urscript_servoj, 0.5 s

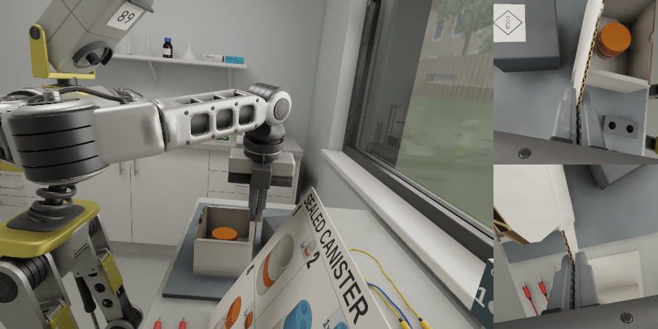R joints 98 40 -87 83 -79 93 -48, 507 -189 181, 0 14 -99, 100 4 0, 2. L joints 76 38 -67 90 -78 76 -39, 496 74 160, 3 -59 -81, -100 -5 0, 2. Torso joints 447. Base. Camera 497 -713 424, -3 96 -27, 100 5 8
servoj([1.7038, 0.7037, -1.5215, 1.4523, -1.3799, 1.6211, -0.8441]) # right
rq_move(250) # right
servoj([1.3324, 0.6680, -1.1664, 1.5714, -1.3692, 1.3273, -0.6811]) # left
rq_move(250) # left
set_torso([0.447])
set_base([0.000, 0.000, 0.0000])

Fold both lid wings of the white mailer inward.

servoj([1.7089, 0.7366, -1.5265, 1.5267, -1.3929, 1.5944, -0.6105]) # right
rq_move(255) # right
servoj([1.3261, 0.7356, -1.1892, 1.7493, -1.4869, 1.2244, -0.3829]) # left
rq_move(255) # left
set_base([0.000, 0.000, 0.0001])
